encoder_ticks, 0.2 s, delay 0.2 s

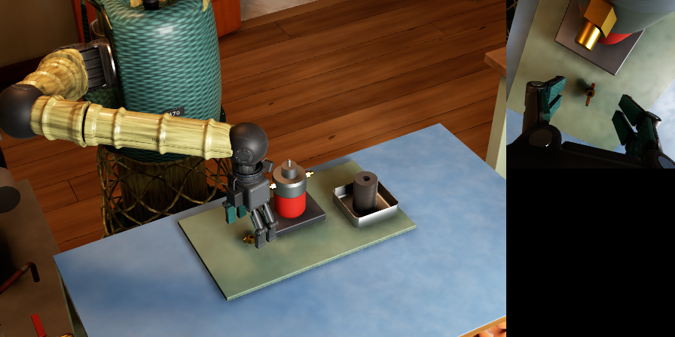R joints 115 21 75 89 -67 -85 -47, 768 36 914, -1 0 -100, 94 35 0, 89. Torso joints 421. Camera 2065 -343 2171, -74 22 -63, 31 95 -3
3354,2292,2902,3060,1291,1076,1513,89,421

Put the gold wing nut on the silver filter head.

3351,2293,2897,3065,1289,1083,1515,60,421
